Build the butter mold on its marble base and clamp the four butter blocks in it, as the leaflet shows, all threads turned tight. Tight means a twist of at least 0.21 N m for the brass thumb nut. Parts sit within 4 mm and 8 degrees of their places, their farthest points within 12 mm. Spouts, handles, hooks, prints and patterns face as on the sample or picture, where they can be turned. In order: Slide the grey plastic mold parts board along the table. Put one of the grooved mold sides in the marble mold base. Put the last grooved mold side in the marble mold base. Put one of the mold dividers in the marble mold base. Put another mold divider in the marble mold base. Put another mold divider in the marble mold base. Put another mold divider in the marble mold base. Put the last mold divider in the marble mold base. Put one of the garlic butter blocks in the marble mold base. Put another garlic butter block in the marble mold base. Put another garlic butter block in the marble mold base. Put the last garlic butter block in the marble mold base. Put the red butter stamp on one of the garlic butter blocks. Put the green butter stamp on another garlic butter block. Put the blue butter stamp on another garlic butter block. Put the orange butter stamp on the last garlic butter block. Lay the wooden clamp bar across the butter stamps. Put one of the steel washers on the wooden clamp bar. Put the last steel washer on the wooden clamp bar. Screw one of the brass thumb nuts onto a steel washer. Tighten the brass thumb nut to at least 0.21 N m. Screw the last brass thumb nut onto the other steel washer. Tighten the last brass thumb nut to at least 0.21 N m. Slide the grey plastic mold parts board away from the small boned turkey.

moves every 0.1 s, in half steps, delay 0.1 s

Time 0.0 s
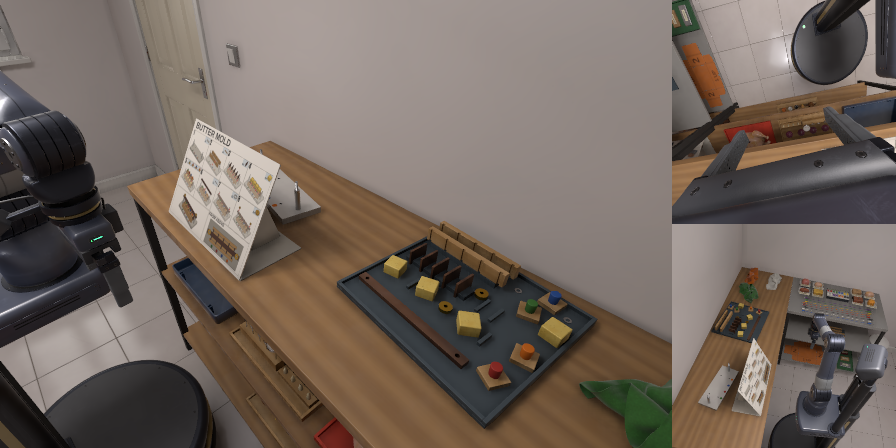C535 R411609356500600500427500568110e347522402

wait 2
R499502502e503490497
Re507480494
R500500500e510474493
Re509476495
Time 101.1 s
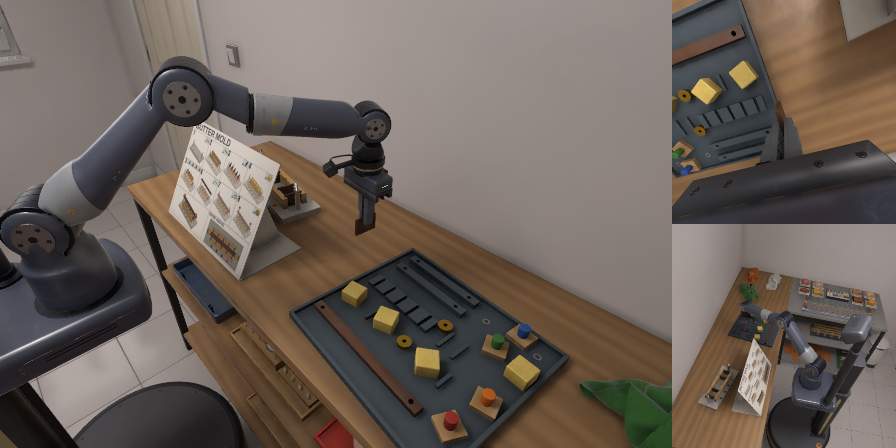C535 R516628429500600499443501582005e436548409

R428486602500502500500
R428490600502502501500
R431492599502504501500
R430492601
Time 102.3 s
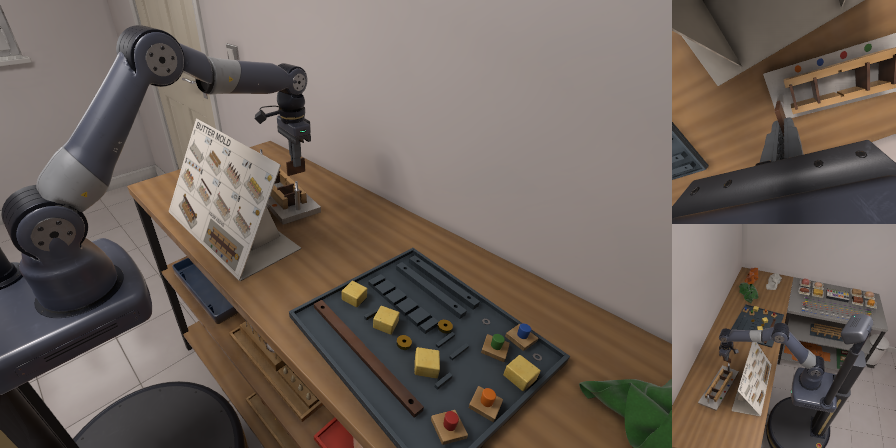C535 R470625496501600499447501585005e413542439

R438538591
R450552574
R463562553500502500500
R480554527
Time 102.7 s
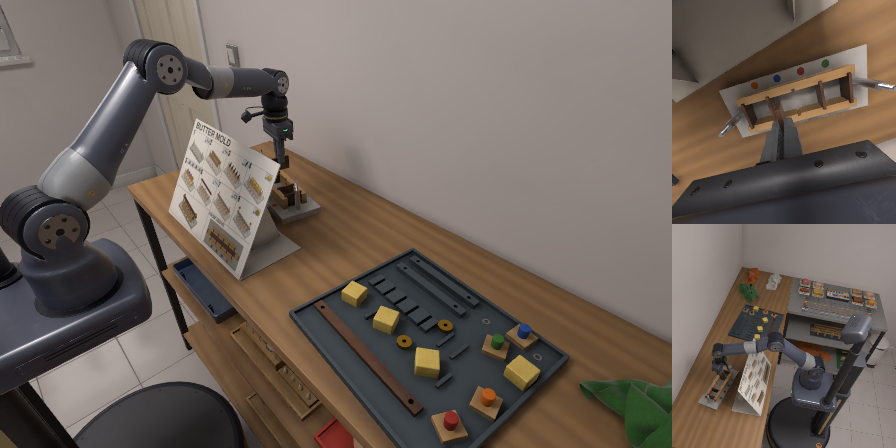C535 R457634516501600499448501585005e409550451

R491538508
R499518497
hold
hold
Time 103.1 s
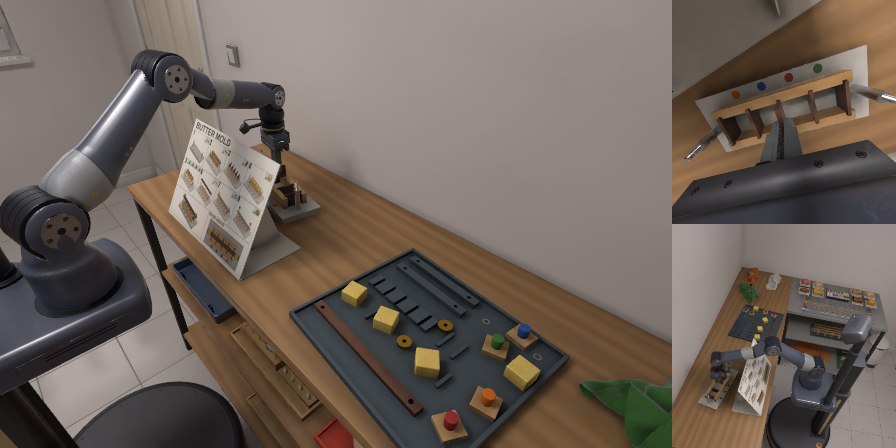C535 R454643520501600499449501586005e409555455

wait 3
R501500496
hold
R501498496
hold
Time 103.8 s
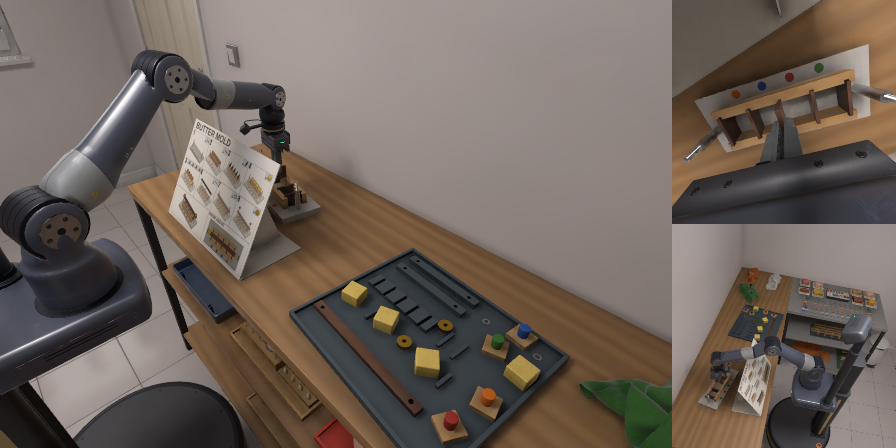C535 R454643520500600499449501586005e409555455

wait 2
R499502497
R501504498
R501506498
R501508496
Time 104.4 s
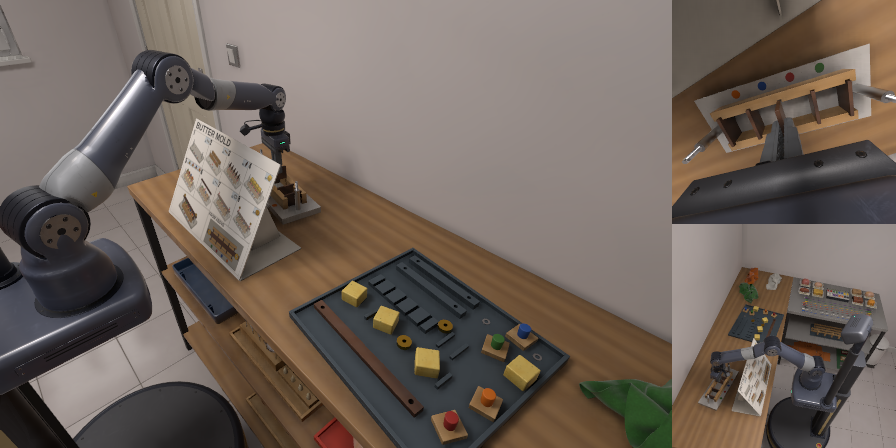C535 R454644520500600499449501586005e410555455

R499508496
R499508497
R499510496500500500500
R501510496
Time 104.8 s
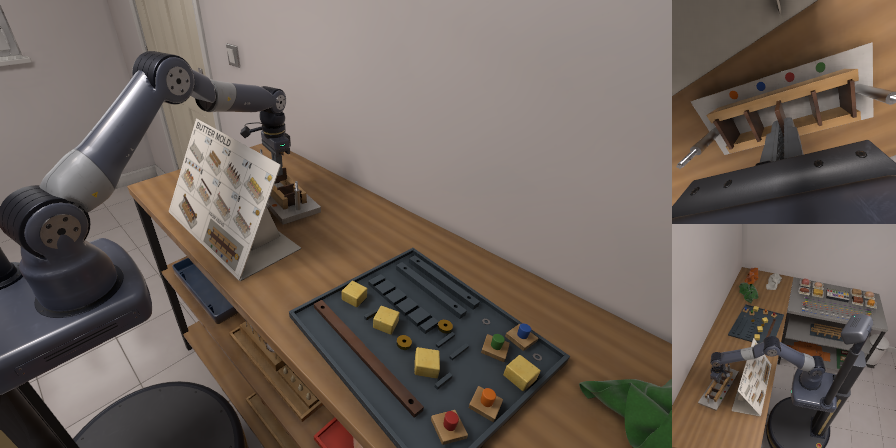C535 R454646520501600499449501586005e410556455

R501508498
R501508498
R499510496
R499510496
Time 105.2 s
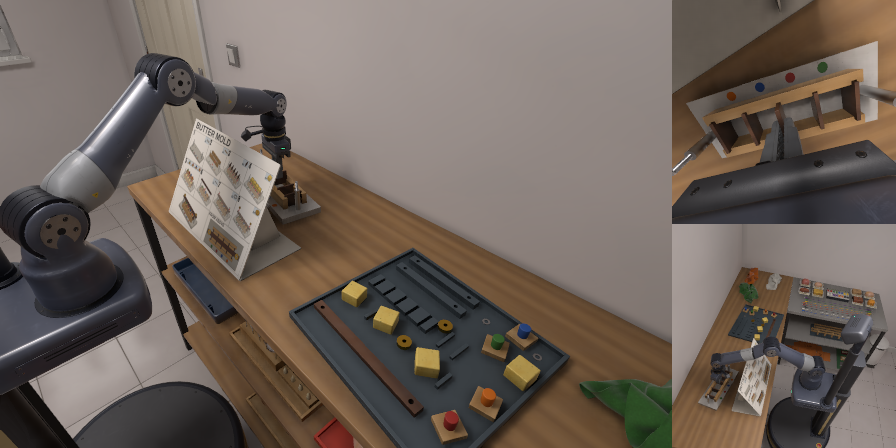C535 R454648520500600499449501586005e410557455

R499508496
R501508496
R501510496
R501510496
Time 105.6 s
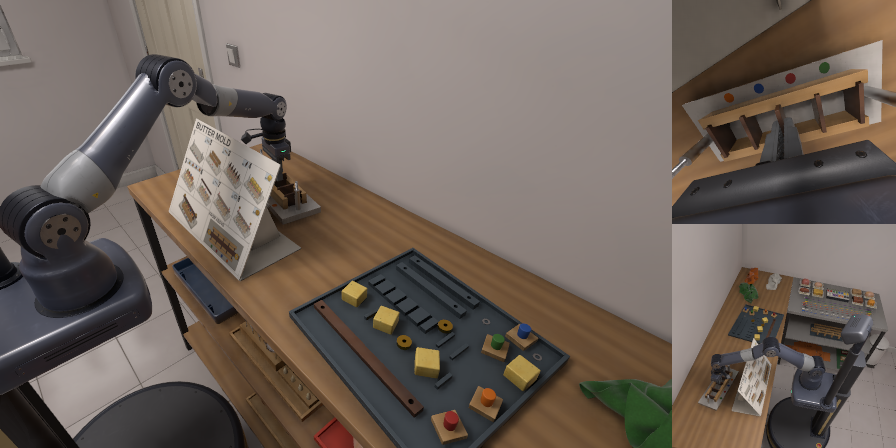C535 R454650520500600500449500586005e411558456

R501510496
R501508496
R499508496
R499508496
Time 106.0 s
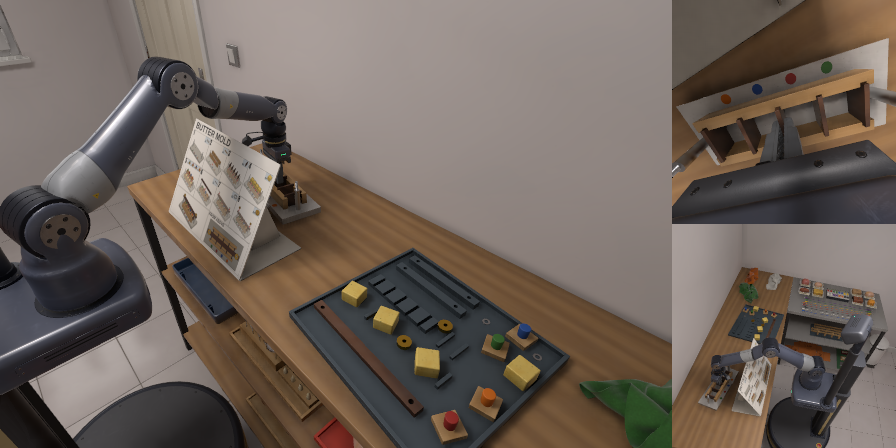C535 R454653520500600500449500586005e411559456

hold
R501502496
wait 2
R501498498
hold
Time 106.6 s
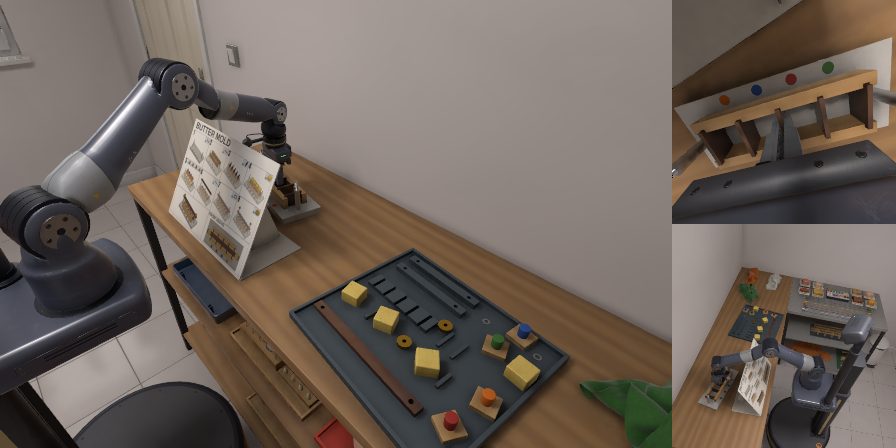C535 R454654520500600500449501586005e411559457

hold
hold
R499498497500500500540
R499498497500500500540
R499498497500500500540
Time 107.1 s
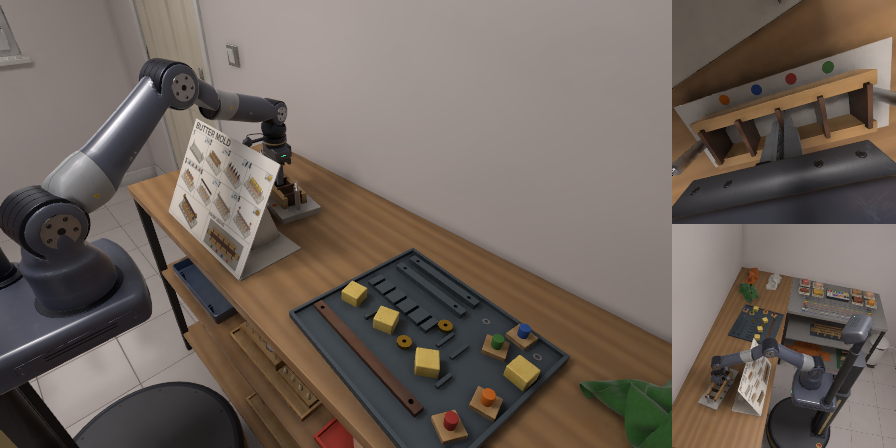C535 R454654520500600499449501586009e411559457

R499498497500500500538
hold
hold
hold
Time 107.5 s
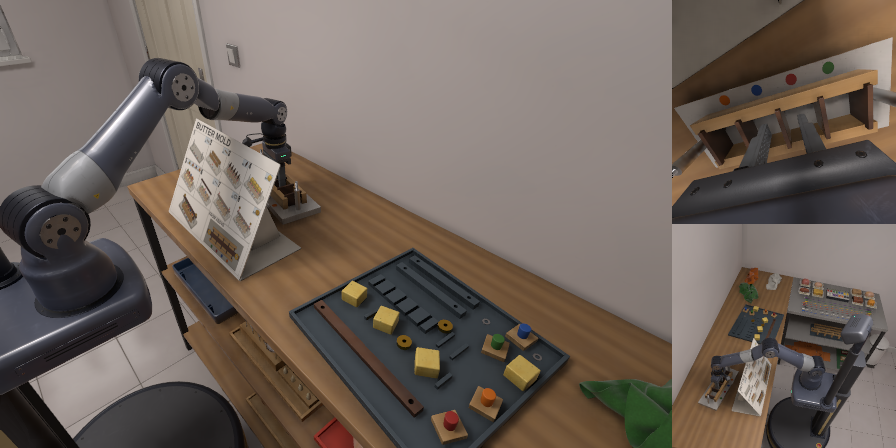C535 R454654520500600499449501586045e411559457

hold
R501490496
R501474496
R503450491
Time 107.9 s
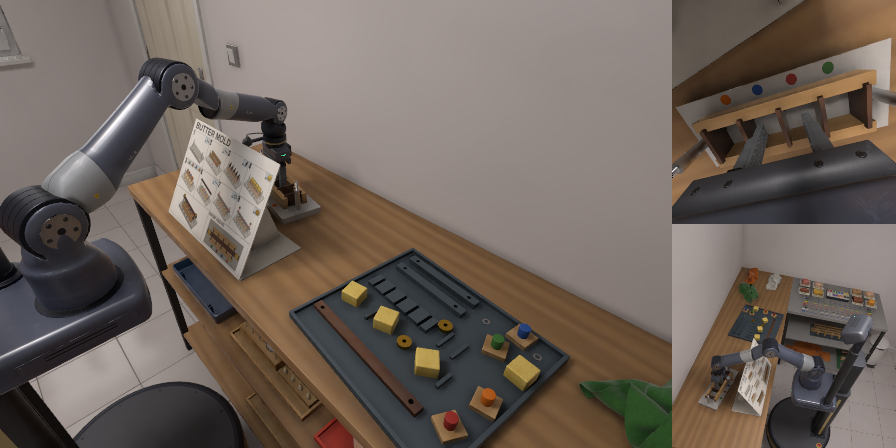C535 R454652519500600499449501586052e411559456

R508422477503498499500
R517404455501496498500
R529408432500492500500
R541422410499490502500
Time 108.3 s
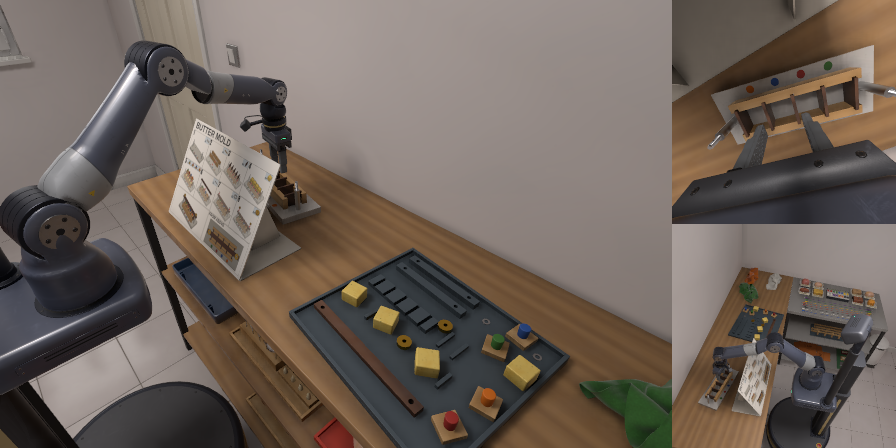C535 R457636513501600500447501585052e409550450

R549440396499490502500
R552456389500490500500
R555470381500490500500
R555482379498488499500
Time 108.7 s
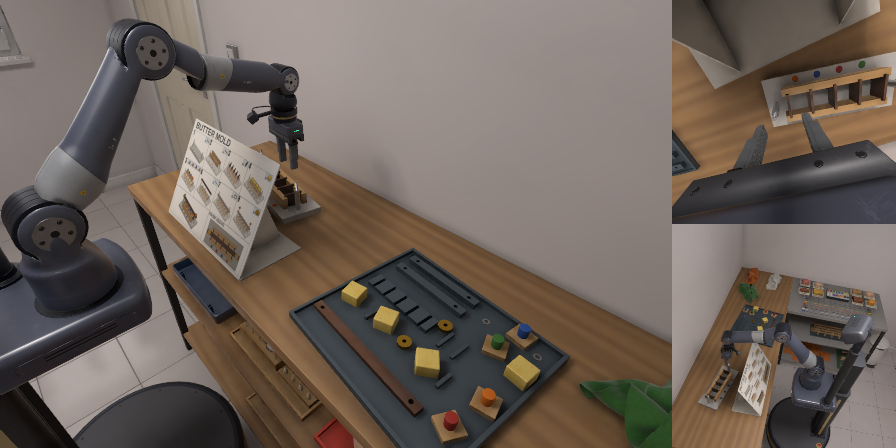C535 R468624490500600500440500580052e411538436

R554492383498488499500
R555496381500490500500
R555500379500490500500
R555502379498490499500
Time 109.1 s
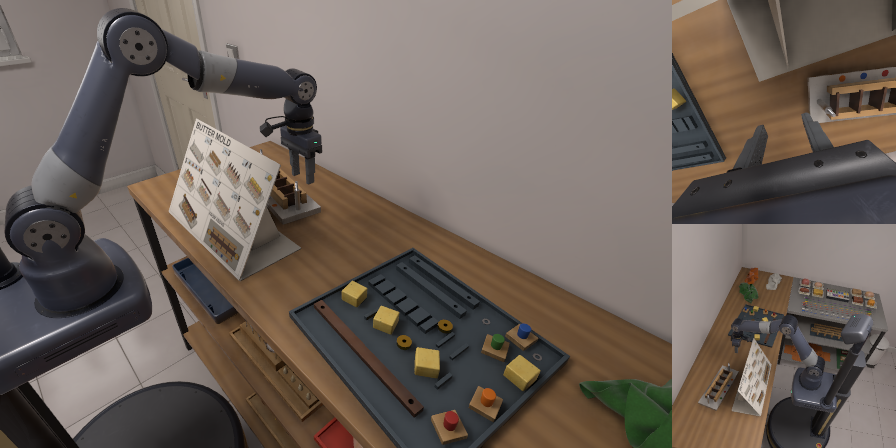C535 R480622464500600500434500575052e414533423

R555504381498490499500
R554508383500490500500
R556514382500488500500
R556518382499488497500
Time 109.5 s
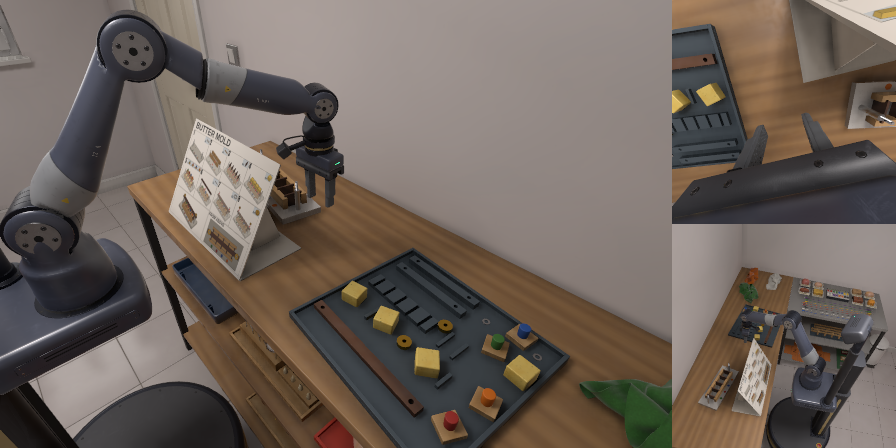C535 R493624439500600500428500569052e419533412

R553526385499490497500
R550536388500490500500
R549554392500490500500
R541568408498492499500
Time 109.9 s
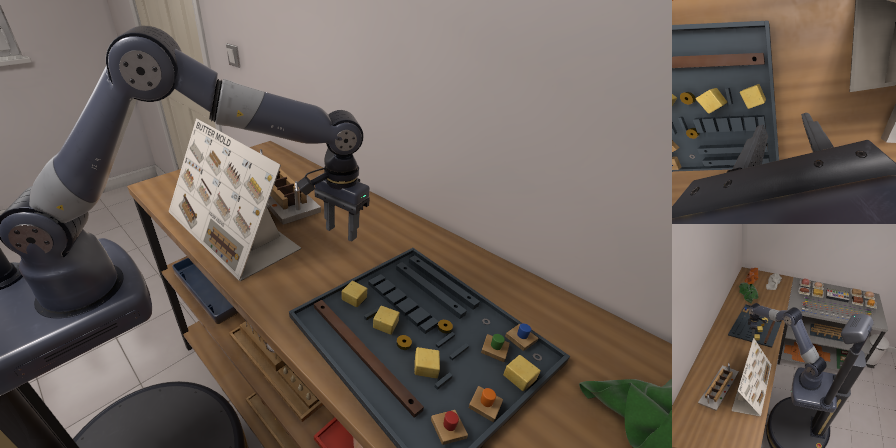C535 R506633411500600500422500562052e430540400

R530582430498494499500
R519582456
R507562479
R500538494
